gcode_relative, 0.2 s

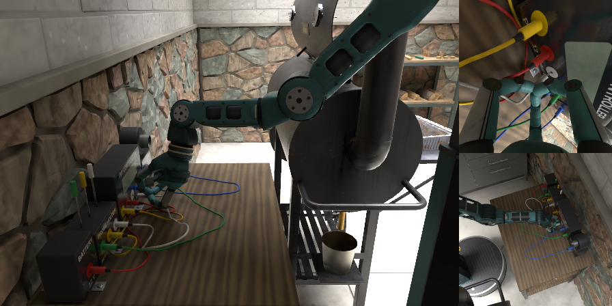R 632 -197 917, 58 -30 -76, 30 -78 54, 0, tips 0 -10 138, 3 2 134, -9 5 138. Base. Camera 493 625 1354, -8 -93 -37, -100 9 -2

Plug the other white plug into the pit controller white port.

G91 G1 X0.0 Y0.0 Z0.0 A0.0 B0.0 C0.0 S23.7
M100 (base) 0.3 0.0 0.0
